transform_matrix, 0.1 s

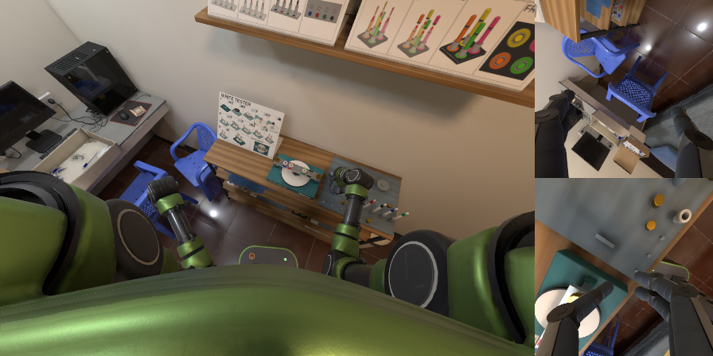R 488 -303 140, -1 1 -100, -94 -33 0, 28, tips 0 -23 145, 12 22 146, -12 22 146. L 327 461 224, 42 39 -82, -90 5 -44, 126, tips 0 75 145, 12 -74 147, -12 -74 147. Base. Camera 94 5 990, 44 4 -90, 8 -100 0
right matrix: 0.333 -0.943 -0.007 0.488 -0.943 -0.333 0.012 -0.303 -0.014 0.003 -1.000 0.140; gripper: 0.028; thumb: 0.000 -0.023 0.145; index: 0.012 0.022 0.146; middle: -0.012 0.022 0.146
left matrix: 0.127 -0.898 0.422 0.327 -0.921 0.051 0.387 0.461 -0.369 -0.438 -0.820 0.224; gripper: 0.126; thumb: 0.000 0.075 0.145; index: 0.012 -0.074 0.147; middle: -0.012 -0.074 0.147
base: 0.000 0.000 0.000

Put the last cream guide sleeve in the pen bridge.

right matrix: 0.060 -0.998 -0.005 0.441 -0.998 -0.060 0.005 -0.369 -0.005 0.005 -1.000 0.112; gripper: 0.032; thumb: 0.000 -0.026 0.145; index: 0.012 0.024 0.147; middle: -0.012 0.024 0.147
left matrix: 0.128 -0.897 0.422 0.327 -0.921 0.051 0.387 0.461 -0.369 -0.438 -0.820 0.224
